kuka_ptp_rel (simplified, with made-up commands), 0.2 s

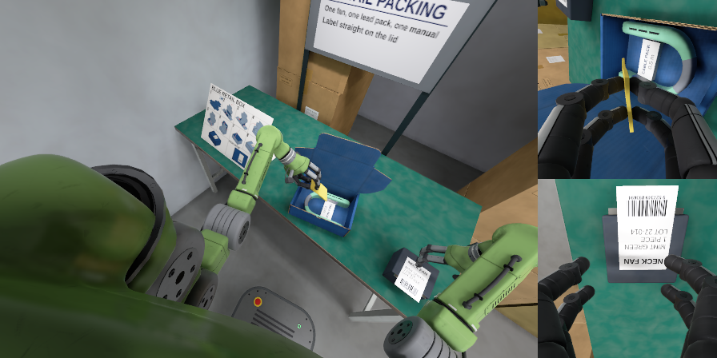R joints 27 -20 73 58 58 -146 -43, 436 -377 139, 0 0 -100, 26 97 0, 79, tips 18 -48 147, 18 48 147, -18 47 147, -18 -48 147. L joints 6 -6 64 45 87 -120 -39, 553 63 170, 9 -71 -70, -9 69 -72, 0, tips 19 6 147, 18 -10 147, -18 -5 145, -18 12 145. Torso joints 754. Base. Camera 99 32 791, 52 26 -81, 44 -90 0

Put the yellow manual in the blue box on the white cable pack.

R: GRIP(79.7)
L: PTP_REL {A1 -5.02, A2 4.01, A3 -3.58, A4 -2.04, A5 -2.24, A6 2.91, A7 -2.03}
